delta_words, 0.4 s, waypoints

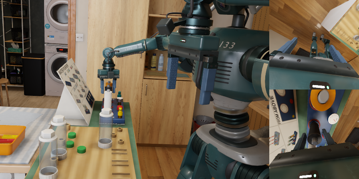R -118 389 1415, 3 100 -6, 91 0 41, 55. L 123 140 558, 0 100 0, -43 0 90, 110. Base. Camera 515, 2 25 97, 100 -7 0

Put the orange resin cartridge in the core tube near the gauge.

R right 0 tipaway 0 close 20 B500500500
